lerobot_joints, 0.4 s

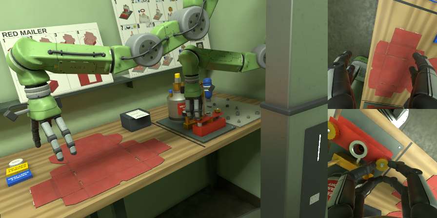R joints -70 7 21 76 133 130 66, 228 217 86, 0 0 -100, -73 68 0, 20, tips 17 -18 146, 18 18 146, -18 5 141, -18 -5 141. L joints 91 34 25 43 135 127 -113, 73 764 179, 0 0 -100, 92 40 0, 126, tips 18 74 147, 18 -74 147, -18 -74 147, -18 74 147. Torso joints 823. Base. Camera -633 701 458, 88 -35 -31, -41 -91 -12
{"right_j1.pos": -70.4, "right_j2.pos": 6.9, "right_j3.pos": 20.8, "right_j4.pos": 75.8, "right_j5.pos": 133.2, "right_j6.pos": 129.6, "right_j7.pos": 66.4, "right_grip.pos": 16, "right_thumb_x.pos": 17.4, "right_thumb_y.pos": -18.5, "right_thumb_z.pos": 146.1, "right_index_x.pos": 18.4, "right_index_y.pos": 17.6, "right_index_z.pos": 145.8, "right_middle_x.pos": -18.4, "right_middle_y.pos": 4.7, "right_middle_z.pos": 141.0, "right_ring_x.pos": -18.4, "right_ring_y.pos": -4.6, "right_ring_z.pos": 141.0, "left_j1.pos": 90.8, "left_j2.pos": 34.2, "left_j3.pos": 24.8, "left_j4.pos": 42.7, "left_j5.pos": 134.9, "left_j6.pos": 127.0, "left_j7.pos": -112.6, "left_grip.pos": 100, "left_thumb_x.pos": 18.4, "left_thumb_y.pos": 74.0, "left_thumb_z.pos": 146.6, "left_index_x.pos": 18.4, "left_index_y.pos": -74.1, "left_index_z.pos": 146.5, "left_middle_x.pos": -18.4, "left_middle_y.pos": -74.1, "left_middle_z.pos": 146.5, "left_ring_x.pos": -18.4, "left_ring_y.pos": 74.1, "left_ring_z.pos": 146.5, "t1.pos": 822.9, "forward.pos": 0.0, "left.pos": 0.0, "turn_left.pos": 0.0}

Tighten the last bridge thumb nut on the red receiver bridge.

{"right_j1.pos": -70.2, "right_j2.pos": 7.1, "right_j3.pos": 20.2, "right_j4.pos": 76.4, "right_j5.pos": 132.7, "right_j6.pos": 130.2, "right_j7.pos": 74.0, "right_grip.pos": 3, "right_thumb_x.pos": 19.3, "right_thumb_y.pos": 16.7, "right_thumb_z.pos": 126.0, "right_index_x.pos": 16.4, "right_index_y.pos": -28.6, "right_index_z.pos": 114.8, "right_middle_x.pos": -18.4, "right_middle_y.pos": -27.6, "right_middle_z.pos": 117.7, "right_ring_x.pos": -18.4, "right_ring_y.pos": 27.7, "right_ring_z.pos": 117.6, "left_j1.pos": 90.8, "left_j2.pos": 34.3, "left_j3.pos": 24.7, "left_j4.pos": 42.7, "left_j5.pos": 134.9, "left_j6.pos": 127.0, "left_j7.pos": -112.6, "left_grip.pos": 100, "left_thumb_x.pos": 18.4, "left_thumb_y.pos": 74.0, "left_thumb_z.pos": 146.6, "left_index_x.pos": 18.4, "left_index_y.pos": -74.1, "left_index_z.pos": 146.5, "left_middle_x.pos": -18.4, "left_middle_y.pos": -74.1, "left_middle_z.pos": 146.5, "left_ring_x.pos": -18.4, "left_ring_y.pos": 74.1, "left_ring_z.pos": 146.5, "t1.pos": 822.9, "forward.pos": 0.1, "left.pos": 0.0, "turn_left.pos": 0.0}
